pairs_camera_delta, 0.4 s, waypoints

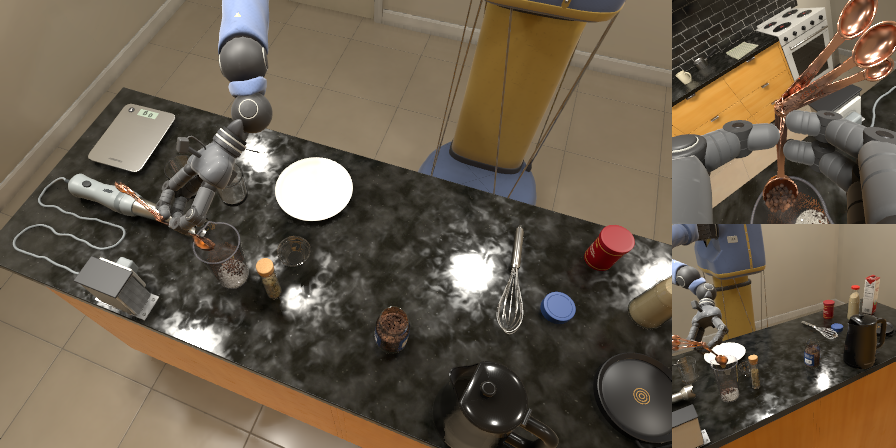R -316 0 919, -60 80 4, -52 -43 74, 4, tips 0 -16 159, 15 11 160, -15 10 161. Camera 1032, -4 -51 -86

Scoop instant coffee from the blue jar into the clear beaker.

position x=+12 y=-15 z=+8 rotation rx=-14.0 ry=-8.8 rz=+1.9 grip=-4 thumb thumb_x=+0 thumb_y=+4 thumb_z=-2 index index_x=+0 index_y=-2 index_z=-1 middle middle_x=+0 middle_y=-4 middle_z=-3
